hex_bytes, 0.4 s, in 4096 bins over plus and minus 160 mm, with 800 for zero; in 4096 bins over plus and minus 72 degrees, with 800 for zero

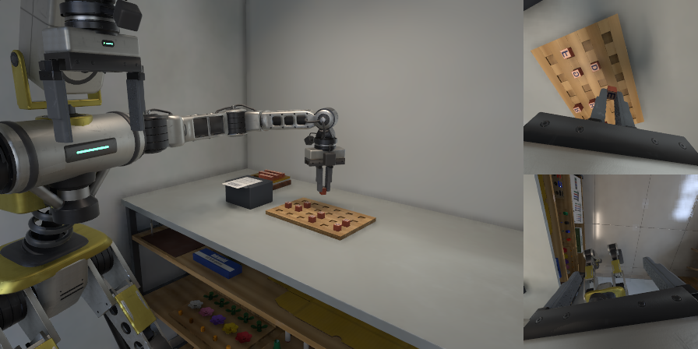R -215 60 490, 0 100 0, -45 0 -89, 110. L 188 312 1049, 1 100 0, 98 -1 22, 15. Base. Camera 396, 0 25 97, 100 0 0

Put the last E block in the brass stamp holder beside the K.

800800800800800800000C4862B7FA8007FFBEEFFF800800800
